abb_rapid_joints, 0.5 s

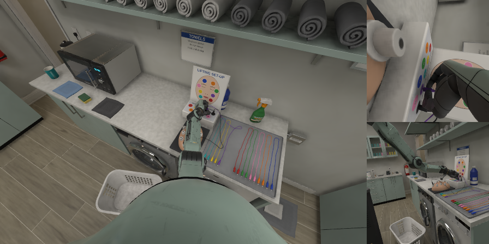R joints -1 33 45 -51 -23 -9, 857 -92 92, 40 -72 -56, 88 46 4, 0, tips 21 44 128, 24 68 131, 8 54 76, -14 51 68. Torso joints 839. Base. Camera 101 8 912, 60 7 -79, 11 -99 0
MoveAbsJ [-0.7,33.3,45.4,-50.7,-23.3,-8.7], vmax, fine, tool0;
g_MoveTo 0.0;
Set_thumb [20.9,44.2,128.3];
Set_index [24.5,67.9,130.7];
Set_middle [8.4,53.7,76.3];
Set_ring [-13.8,51.3,67.9];
Set_torso [839.2];
Set_base [0.0,0.0,0.0];

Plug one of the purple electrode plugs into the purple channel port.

MoveAbsJ [-0.8,34.2,40.8,-56.3,-21.7,-2.4], vmax, fine, tool0;
Set_thumb [25.6,66.2,114.3];
Set_index [29.4,45.9,115.7];
Set_middle [8.4,53.4,76.4];
Set_ring [-13.7,51.0,68.1];
Set_torso [838.4];
